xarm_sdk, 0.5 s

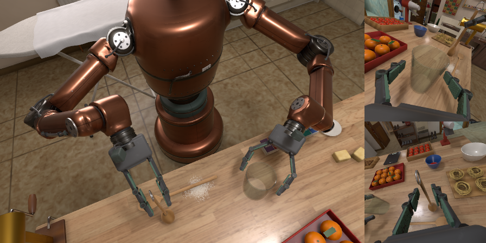R 701 -301 971, 78 9 -62, 12 -99 0, 40. L 726 16 849, 43 -80 -42, -88 -47 0, 116. Camera 888 -234 1571, -55 12 -83, 36 93 -11
right.set_servo_cartesian([701.1, -301.0, 971.1, 180.0, -51.5, 6.7])
right.set_gripper_position(244)
left.set_servo_cartesian([725.7, 16.0, 848.6, 180.0, -65.4, -61.9])
left.set_gripper_position(715)

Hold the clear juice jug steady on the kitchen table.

right.set_servo_cartesian([707.9, -300.5, 969.7, 180.0, -51.8, 6.7])
left.set_servo_cartesian([731.1, 2.2, 843.0, 179.9, -65.4, -62.8])
